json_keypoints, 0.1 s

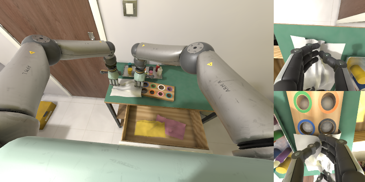R 605 28 862, 0 0 -100, -100 9 0, 1, tips 0 -7 143, 23 7 146, 0 12 146, -23 7 146. L 619 215 844, -2 -1 -100, 100 -4 -2, 0, tips 0 6 143, 23 -8 145, 0 -9 146, -23 -9 146. Base. Head 5 56. Camera 127 8 1491, 55 5 -83, 9 -100 0
{"right": {"points": [606.0, 28.8, 981.6, 616.1, 27.3, 861.5, 594.8, 29.2, 861.6], "thumb": [0.0, -7.2, 142.9], "index": [23.0, 7.3, 145.6], "middle": [0.0, 11.9, 146.4], "ring": [-23.0, 7.4, 145.5]}, "left": {"points": [621.2, 215.9, 964.4, 629.0, 214.7, 844.3, 609.0, 215.5, 844.7], "thumb": [0.0, 6.4, 142.7], "index": [23.0, -8.4, 145.0], "middle": [0.0, -9.1, 145.6], "ring": [-23.0, -8.6, 145.6]}, "base": [0.0, 0.0, 0.000], "head": [0.088, 0.977]}

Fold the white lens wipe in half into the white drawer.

{"right": {"points": [605.9, 29.1, 988.5, 615.2, 27.6, 868.4, 595.3, 29.2, 868.5], "thumb": [0.0, -4.8, 142.5], "index": [23.0, 6.8, 145.5], "middle": [0.0, 8.4, 145.1], "ring": [-23.0, 6.9, 145.5]}, "left": {"points": [620.8, 216.7, 977.2, 628.4, 215.5, 857.0, 608.4, 216.1, 857.4], "thumb": [0.0, 6.5, 144.7], "index": [23.0, -6.4, 146.0], "middle": [0.0, -6.1, 146.6], "ring": [-23.0, -5.6, 146.6]}, "base": [-0.1, 0.0, 0.000]}
